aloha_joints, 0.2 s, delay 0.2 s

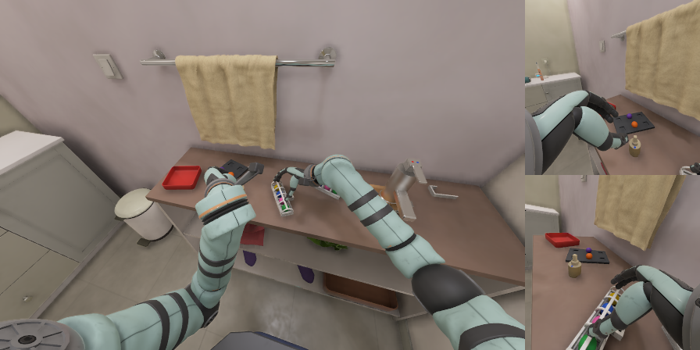R joints 62 15 -33 76 78 -71 41, 571 94 66, -26 47 -84, 83 56 6, 74, tips 12 -4 104, 18 82 105, 3 83 105. L joints 34 0 -17 141 7 -147 134, 470 212 194, 71 -6 -70, -23 -96 -16, 30, tips 12 -18 104, 18 -60 105, 3 -60 105. Torso joints 181. Base. Camera 187 25 520, 67 23 -71, 27 -96 -6
[0.591, 0.001, -0.293, 2.457, 0.131, -2.567, 2.333, 0.37, 0.012, -0.018, 0.104, 0.018, -0.060, 0.105, 0.003, -0.060, 0.105, 1.082, 0.257, -0.582, 1.330, 1.366, -1.231, 0.710, 0.92, 0.012, -0.004, 0.104, 0.018, 0.082, 0.105, 0.003, 0.083, 0.105, 0.181, 0.000, 0.000, 0.000]

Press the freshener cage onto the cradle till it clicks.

[0.590, 0.001, -0.294, 2.457, 0.131, -2.567, 2.333, 0.36, 0.012, -0.018, 0.104, 0.018, -0.060, 0.105, 0.003, -0.061, 0.105, 1.062, 0.251, -0.584, 1.329, 1.340, -1.204, 0.709, 0.92, 0.013, -0.004, 0.104, 0.018, 0.081, 0.105, 0.004, 0.083, 0.105, 0.181, 0.000, 0.000, 0.000]
